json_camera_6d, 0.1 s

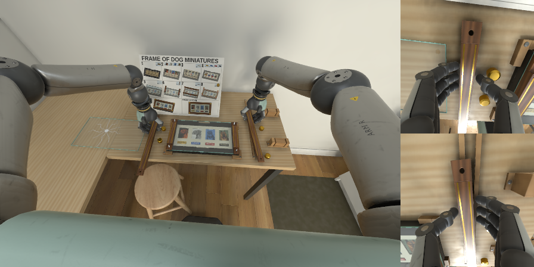R 274 -84 821, -1 58 81, 100 0 1, 34, tips 0 -27 145, 23 24 146, 0 25 146, -23 24 146. L -247 -27 789, 0 58 82, 100 4 -3, 32, tips 0 26 145, 23 -24 146, 0 -24 146, -23 -24 146. Base. Head 4 54. Camera 646, 0 -58 -82
{"right": {"position": [0.274, -0.084, 0.821], "rotation": [-0.002, -0.811, 0.585, 1.000, 0.002, 0.007], "gripper": 0.034, "thumb": [0.000, -0.027, 0.145], "index": [0.023, 0.024, 0.146], "middle": [0.000, 0.025, 0.146], "ring": [-0.023, 0.024, 0.146]}, "left": {"position": [-0.247, -0.027, 0.789], "rotation": [0.054, -0.815, 0.577, 0.999, 0.042, -0.034], "gripper": 0.032, "thumb": [0.000, 0.026, 0.145], "index": [0.023, -0.024, 0.146], "middle": [0.000, -0.024, 0.146], "ring": [-0.023, -0.024, 0.146]}, "base": [0.000, 0.000, 0.000], "head": [0.070, 0.951]}

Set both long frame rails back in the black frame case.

{"right": {"position": [0.274, -0.084, 0.821], "rotation": [-0.002, -0.811, 0.585, 1.000, 0.003, 0.007], "gripper": 0.026, "thumb": [0.000, -0.024, 0.144], "index": [0.023, 0.023, 0.146], "middle": [0.000, 0.024, 0.146], "ring": [-0.023, 0.023, 0.146]}, "left": {"position": [-0.247, -0.027, 0.789], "rotation": [0.055, -0.815, 0.577, 0.998, 0.043, -0.035], "gripper": 0.023, "thumb": [0.000, 0.021, 0.144], "index": [0.023, -0.022, 0.146], "middle": [0.000, -0.023, 0.146], "ring": [-0.023, -0.022, 0.146]}, "base": [0.000, 0.000, 0.000], "head": [0.068, 0.950]}
